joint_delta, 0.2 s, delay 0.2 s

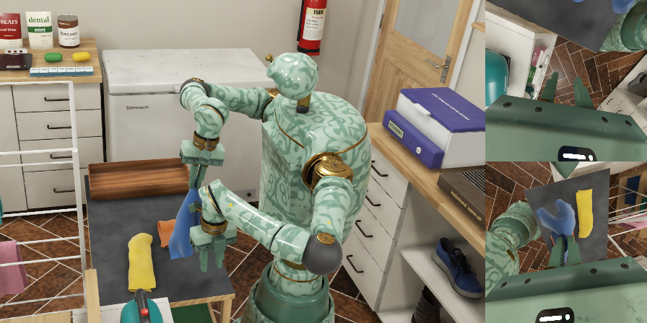R joints 114 -8 -79 81 139 -127 45, 413 112 304, 17 0 -98, 98 1 17, 8. L joints 98 67 -86 123 130 -114 14, 402 296 169, 0 0 -100, -98 -17 0, 31. Torso joints 318. Base. Camera 712 1371 1132, -28 -82 -50, -96 28 8

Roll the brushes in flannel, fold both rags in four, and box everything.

R483497513506494485442497 B500500500
